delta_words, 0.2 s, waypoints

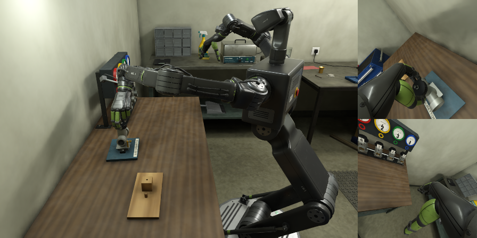R 171 330 1453, 0 100 0, -82 0 57, 96, tips 15 -12 123, 21 106 124, 4 106 125, -13 107 122, -28 104 102. L -257 494 961, 0 100 0, 13 1 99, 40, tips 15 -16 124, 24 -70 125, 6 -72 125, -10 -43 56, -22 -42 51. Base. Camera 631, -1 44 90, 100 1 0

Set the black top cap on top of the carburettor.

R left 1 tipaway 0 L down 3 tipaway 0 close 15t500486498i498508498m500507498r500501500l501502502 B500500500
